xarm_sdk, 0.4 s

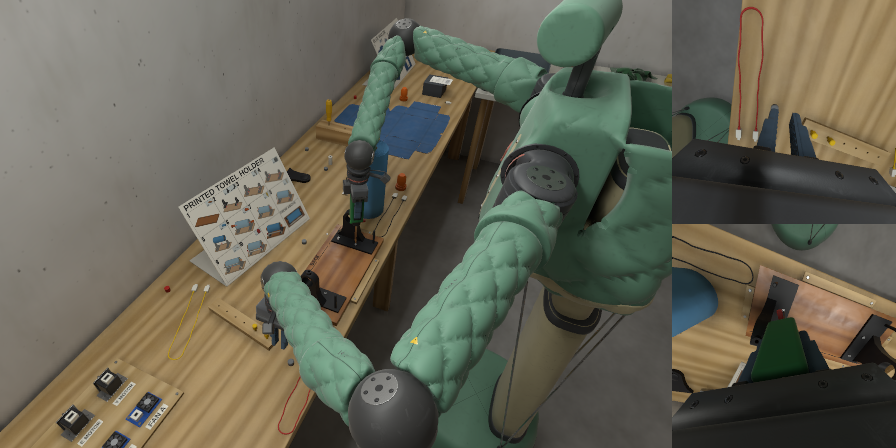R 556 33 187, 2 1 -100, -53 85 0, 42. L 553 532 122, 0 17 -99, 100 0 0, 17. Base. Camera 146 1041 1098, 32 -67 -67, -90 -43 -1
right.set_servo_cartesian([556.3, 32.5, 187.3, -179.9, 1.2, -147.7])
right.set_gripper_position(323)
left.set_servo_cartesian([553.5, 532.2, 122.3, 179.9, -9.8, 90.2])
left.set_gripper_position(132)
base.move(0.0, 0.0, 0.0)

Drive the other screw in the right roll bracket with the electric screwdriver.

right.set_servo_cartesian([556.2, 31.9, 191.2, -179.9, 1.2, -147.7])
right.set_gripper_position(245)
left.set_servo_cartesian([553.4, 532.2, 121.5, 179.9, -9.8, 90.3])
